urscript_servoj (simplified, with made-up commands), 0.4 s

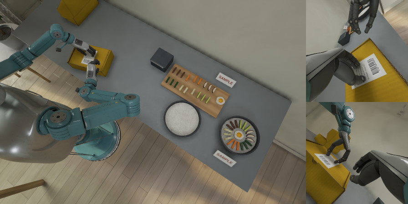R joints 65 47 -108 134 -35 -80 98, 442 -112 141, 65 14 -75, 72 20 66, 19, tips 15 30 124, 21 63 125, 4 63 125. L joints 55 11 -45 77 62 -76 -36, 522 4 98, 0 0 -100, -21 98 0, 35, tips 14 -21 124, 21 -72 125, 4 -72 125. Torso joints 322. Base. Camera 109 -642 1066, 24 13 -96, 33 -94 -5
right: servoj([1.1336, 0.8217, -1.8849, 2.3368, -0.6179, -1.3932, 1.7178])
right: rq_move(206)
right: set_thumb([0.015, 0.030, 0.124])
right: set_index([0.021, 0.063, 0.125])
right: set_middle([0.004, 0.063, 0.125])
left: servoj([0.9608, 0.1895, -0.7941, 1.3443, 1.0770, -1.3274, -0.6196])
left: rq_move(161)
left: set_thumb([0.014, -0.021, 0.124])
left: set_index([0.021, -0.072, 0.125])
left: set_middle([0.004, -0.072, 0.125])
set_torso([0.322])
set_base([0.000, 0.000, 0.0000])

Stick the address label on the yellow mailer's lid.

right: servoj([1.3516, 1.0519, -1.8389, 2.3943, -0.1098, -1.0898, 1.5661])
left: servoj([0.8909, 0.2406, -0.8058, 1.5321, 1.0441, -1.3545, -0.5127])
left: rq_move(162)
left: set_thumb([0.015, -0.022, 0.124])
